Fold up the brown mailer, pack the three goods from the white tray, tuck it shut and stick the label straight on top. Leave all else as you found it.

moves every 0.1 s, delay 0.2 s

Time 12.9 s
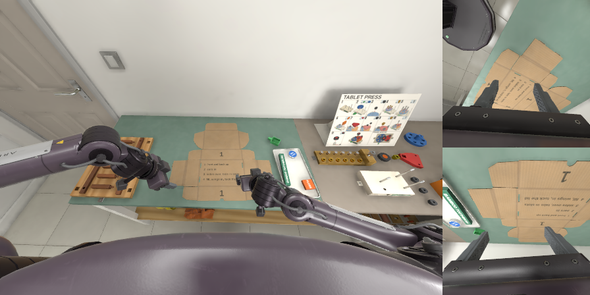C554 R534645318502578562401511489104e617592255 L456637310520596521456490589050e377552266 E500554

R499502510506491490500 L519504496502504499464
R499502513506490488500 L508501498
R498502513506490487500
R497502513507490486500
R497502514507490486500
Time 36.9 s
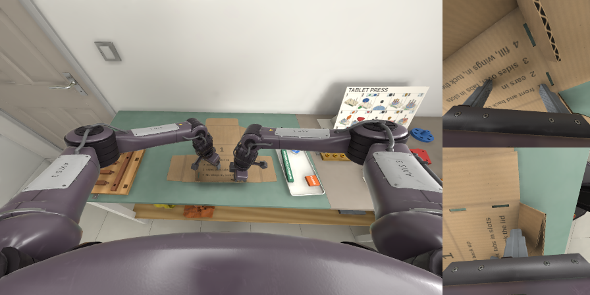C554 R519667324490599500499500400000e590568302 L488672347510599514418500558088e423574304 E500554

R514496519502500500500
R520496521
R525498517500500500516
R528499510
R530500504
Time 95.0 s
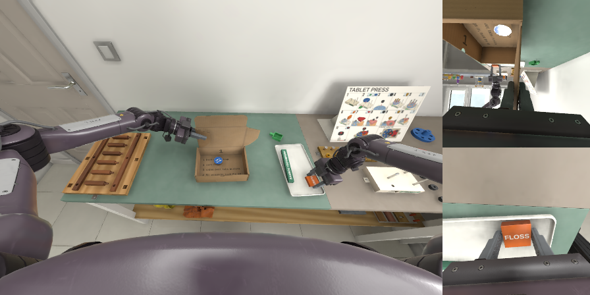C554 R612672321483598498511500401053e627556264 L484631359588547502501495600008e395561290 E500554

R500499499500501500497
R499499499
hold
hold
R499499499500500500497
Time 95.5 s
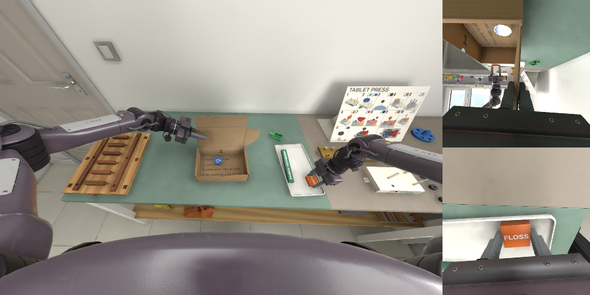C554 R612672321482598498510500400049e627556263 L484631359588547502501495600008e395561290 E500554

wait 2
R499485500
R498471500500503500500
R494464499500508500500
R489464498500513499500
R483469500500516500500
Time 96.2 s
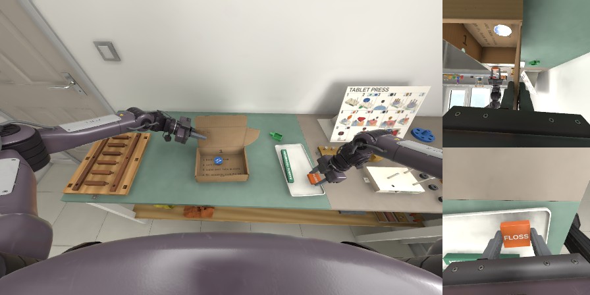C554 R611661321482598499504500400049e629553258 L484631359588547502501495600008e395561290 E500554

R478476502500517500500
R472485505499516500500e499495505
R465491509500515500500
R458494513500515500500
R452496514499516500500
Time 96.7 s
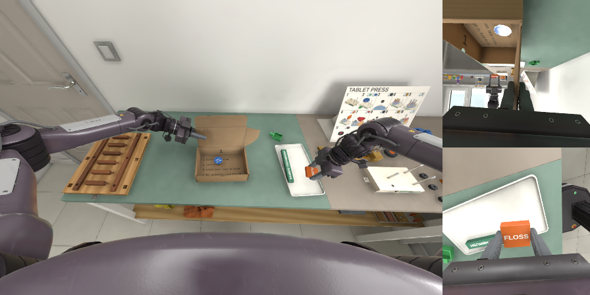C554 R598650324483599505473500404049e630551256 L484631359588547502501495600008e395561291 E500554

R449496515500516500500
R450496515500516500500
R451496514500516501500e483499535
R451496514500517501500
R451496514500517500500
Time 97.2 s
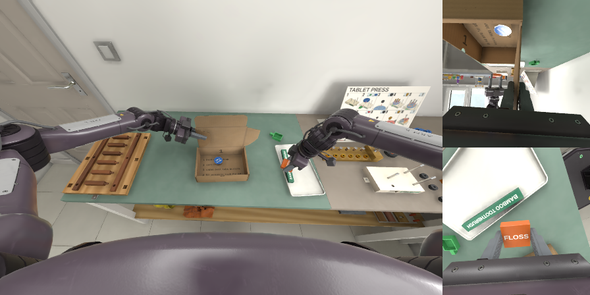C554 R573648332485599508448499415049e625552268 L484631359588547502501495600008e395561290 E500554

R452497514500517500500
R456497513501518500500
R460498511501518500500
R463498509500518500500e471503527
R465498509500518500500e470502525
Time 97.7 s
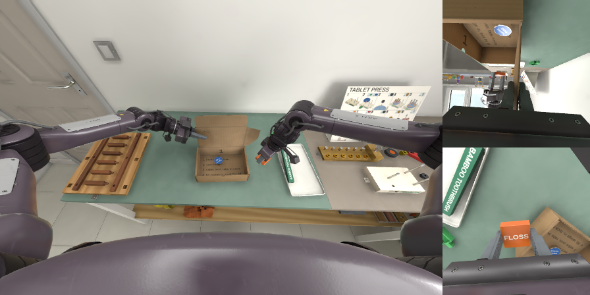C554 R547647339489598513423500436049e613553287 L485631359588547502501495600008e395560290 E500554

R465498509500518500500e469503523
R465499508500518500500
R466499508500517500500
R468500508500516500500
R475504507500514500500
